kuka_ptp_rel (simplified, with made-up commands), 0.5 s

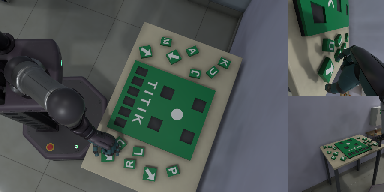R joints 39 51 -5 140 -4 -64 -52, 325 -266 35, 1 -66 -75, 100 1 0, 47, tips 15 4 125, 15 89 126, 6 43 75, -10 41 66, -21 39 59. Torso joints 707. Base. Camera 479 -350 1395, 0 23 -97, 100 -2 0

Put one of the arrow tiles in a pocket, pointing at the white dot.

PTP_REL {A1 0.02, A2 2.69, A3 0.05, A4 -0.97, A5 0.15, A6 -1.71, A7 0.01}
GRIP(40.9)
SET_thumb({thumb_x 0.0, thumb_y 4.0, thumb_z 0.0})
SET_index({index_x -0.3, index_y -3.8, index_z 0.0})
